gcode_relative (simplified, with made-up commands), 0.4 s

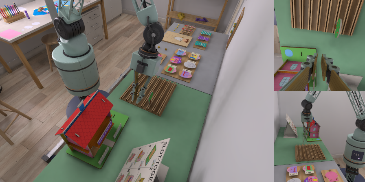R 158 -624 154, -30 -11 -95, 48 -87 -5, 13. Base. Camera -133 -1080 790, 37 57 -73, 85 -52 2

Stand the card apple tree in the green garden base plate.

G91 G1 X62.1 Y3.9 Z26.3 A4.5 B-12.4 C0.0 S12.4
